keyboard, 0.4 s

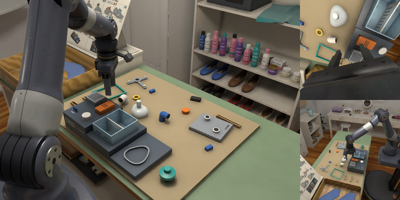R -156 573 945, -1 100 0, -12 -1 -99, 60. Base. Camera 716, -1 56 83, 100 2 0

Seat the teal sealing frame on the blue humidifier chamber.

> a21 f29 w102 q27 z50
